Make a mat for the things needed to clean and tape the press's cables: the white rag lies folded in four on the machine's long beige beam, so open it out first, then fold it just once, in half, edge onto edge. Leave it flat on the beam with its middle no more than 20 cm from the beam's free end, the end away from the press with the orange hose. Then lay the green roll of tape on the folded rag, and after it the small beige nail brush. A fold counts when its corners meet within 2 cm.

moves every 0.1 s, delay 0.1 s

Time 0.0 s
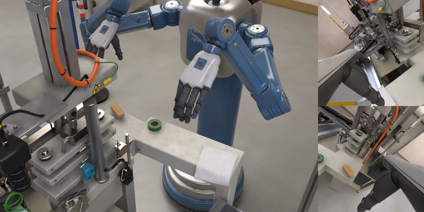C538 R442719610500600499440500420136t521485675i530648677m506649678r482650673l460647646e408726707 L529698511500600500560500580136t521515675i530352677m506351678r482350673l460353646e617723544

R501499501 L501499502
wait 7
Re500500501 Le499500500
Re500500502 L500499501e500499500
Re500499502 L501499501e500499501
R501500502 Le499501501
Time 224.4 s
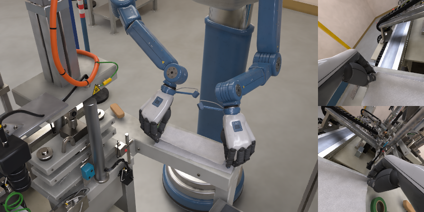C538 R499760533498600497432497427000t522568673i531582680m506566676r482570673l461573655e461659646 L569760497500600497476503597000t522440677i529423680m505430678r482430673l461427655e627723619

L500499500
L501499500500499499500
hold
L500499502
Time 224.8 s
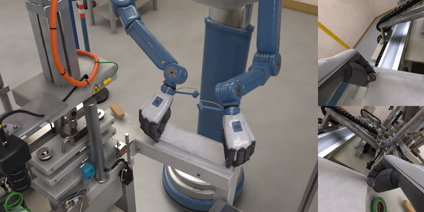C538 R499760533498600497432496427000t522568673i531582680m506566676r482570673l461573655e461659646 L569760497501600497476503597000t522440677i529423680m505430678r482430673l461427655e627723619

hold
hold
R498501501 L500501500
R497504499 L499504499
R497505499 L499504499
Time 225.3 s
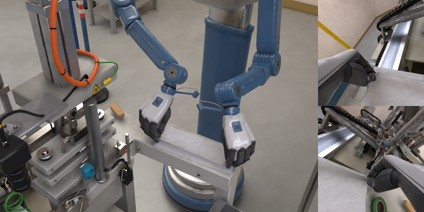C538 R499761533498600497432496427000t522568673i531582680m506566676r482570673l461573655e461659646 L569761497501600497476503597000t522440677i529423680m505430678r482430673l461427655e627723619

R498503500 L500502500
R499500501t502513493i498483493m500501499r500505500l500504500 L501500500t502475489i499517493m501503497r500496500l500496500
Rt500494500i499495496m500507499r500509500l499509500 Lt500497496i500501497m500492499r500491500l499488500
Rt499480503i499504499m500516503r500517501l500513500 Lt499512499i500492499m500487500r500483501l500485500
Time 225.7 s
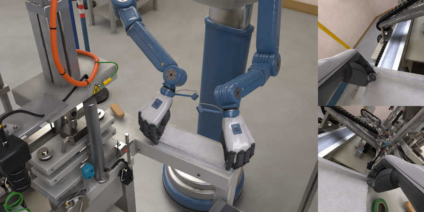C538 R498762532498600497432496427000t522568673i531582680m506566676r482570673l461574655e462660646 L569763496501600497476503597000t522440677i530423680m505430678r482430673l461427655e627723619

Rt499477504i499505499m500514503r500513500l500509500 Lt499515500i500486500m500484500r500486500l500489500
Rt498477504i499505499m500509501l500509500 Lt499516502i500489499m500489501l501493500
Ri499505500m500508500l500505500 Lt500506501i500497499m500495500
Ri500501500r500501500
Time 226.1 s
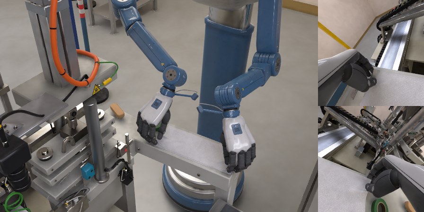C538 R498762532498600497432496427014t521548676i530586678m506580677r482586673l460587655e462660646 L569763496501600497476503597020t521453676i530411679m505413677r482413673l461412655e627723618

Lm500501500
Rt500497501 Lt500499500
Rt500498501i500499500 Lt500499500i500499500m500499500r500501500l500501500
Lt500495499i500501500m501500500r500505500l500504500
R500499502t500499501 L499497502t501492498i500503499m500501499
